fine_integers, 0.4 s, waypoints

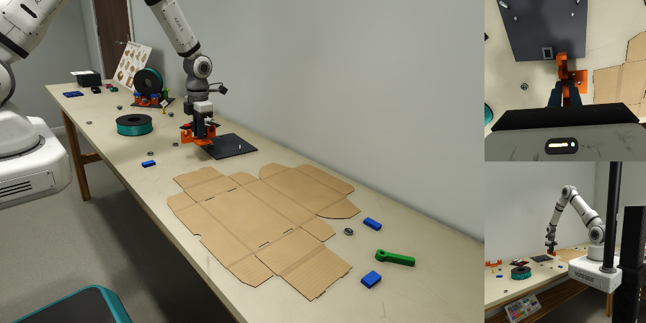R 570 -32 906, 0 0 -100, -11 -99 0, 13. Base. Camera 59 -820 1294, 60 66 -46, 76 -65 5
57042,-3150,90577,-31352,1747,-7,1286,0,0,0

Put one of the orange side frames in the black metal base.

57042,-3150,90577,-31352,1748,-12,2,7698,64,-264
